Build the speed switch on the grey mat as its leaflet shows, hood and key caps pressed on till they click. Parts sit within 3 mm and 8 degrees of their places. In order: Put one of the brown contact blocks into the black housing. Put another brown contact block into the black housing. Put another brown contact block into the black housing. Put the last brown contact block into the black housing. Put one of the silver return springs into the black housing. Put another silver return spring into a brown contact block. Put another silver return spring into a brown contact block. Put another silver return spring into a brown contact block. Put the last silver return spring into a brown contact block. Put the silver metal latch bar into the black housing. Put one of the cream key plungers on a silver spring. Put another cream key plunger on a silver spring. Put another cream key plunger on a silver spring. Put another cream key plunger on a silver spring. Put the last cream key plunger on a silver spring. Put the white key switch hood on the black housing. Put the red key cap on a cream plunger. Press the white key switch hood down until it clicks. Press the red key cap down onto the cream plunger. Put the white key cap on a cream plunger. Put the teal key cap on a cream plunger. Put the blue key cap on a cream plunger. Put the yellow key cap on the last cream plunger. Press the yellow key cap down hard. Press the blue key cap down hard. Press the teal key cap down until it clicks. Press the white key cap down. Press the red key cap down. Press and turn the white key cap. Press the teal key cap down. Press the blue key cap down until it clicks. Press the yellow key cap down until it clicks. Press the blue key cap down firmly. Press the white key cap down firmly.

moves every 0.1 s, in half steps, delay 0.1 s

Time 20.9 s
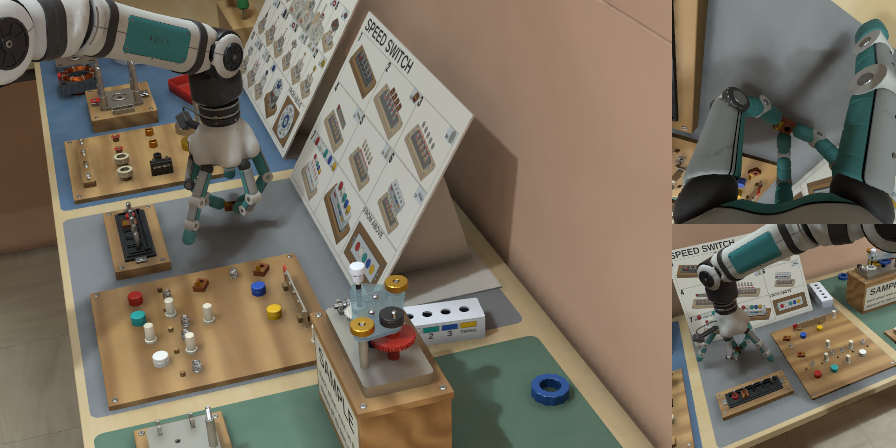C530 R446702619500600500598500479020t500482633i602467638m511515633r490514632l398467638e392601540

hold
hold
R499508498
R499520498
R499526496
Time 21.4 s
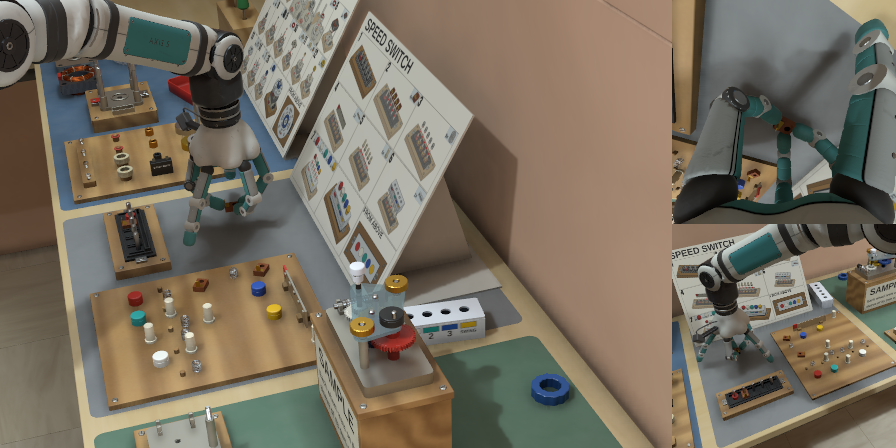C530 R446703619500600500598500479020t500482633i602467638m511515633r490514632l398467638e392602540

R499522496
R499518496
R499512498
R499504498
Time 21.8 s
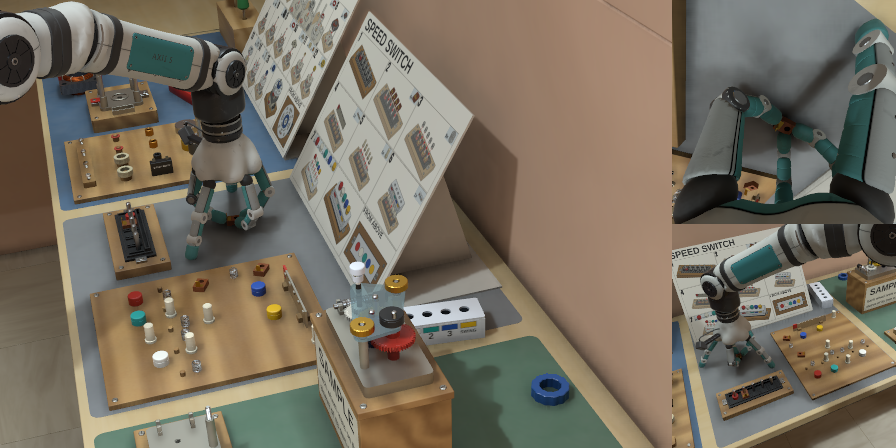C530 R446709619500600500598500479020t500482633i602467637m511515633r490514632l397467638e393606540

hold
hold
Rt500501500m499498499r501499500
Rt500501500m500499500r500499500l501500500
